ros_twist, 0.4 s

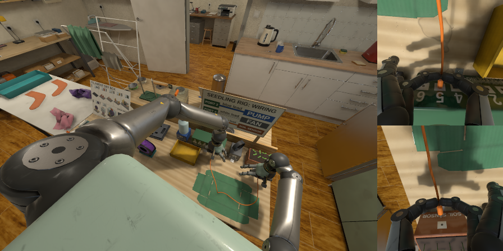R 535 -179 57, 0 0 -100, -14 99 0, 1, tips 0 -13 129, 23 93 136, 0 6 131, -23 93 136. L 542 112 49, 5 1 -100, -15 99 1, 0, tips 0 12 130, 23 -85 141, 0 -6 132, -23 -85 142. Base. Camera 117 40 837, 53 34 -77, 53 -85 0

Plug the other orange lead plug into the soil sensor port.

right_twist: {linear: {x: 0.000, y: 0.000, z: 0.000}, angular: {x: 0.00, y: 0.00, z: 0.00}}
right_gripper: {position: 0.000}
right_thumb: {thumb_x: 0.000, thumb_y: 0.000, thumb_z: 0.000}
right_index: {index_x: 0.000, index_y: 0.000, index_z: 0.000}
right_middle: {middle_x: 0.000, middle_y: 0.000, middle_z: 0.000}
right_ring: {ring_x: 0.000, ring_y: 0.000, ring_z: 0.000}
left_twist: {linear: {x: 0.000, y: 0.001, z: 0.012}, angular: {x: 0.00, y: 0.00, z: 0.00}}
left_gripper: {position: 0.000}
left_thumb: {thumb_x: 0.000, thumb_y: -0.009, thumb_z: -0.007}
left_index: {index_x: 0.000, index_y: 0.009, index_z: 0.003}
left_middle: {middle_x: 0.000, middle_y: 0.012, middle_z: -0.009}
left_ring: {ring_x: 0.000, ring_y: 0.009, ring_z: 0.006}
cmd_vel: {linear: {x: 0.000, y: 0.000}, angular: {z: 0.000}}
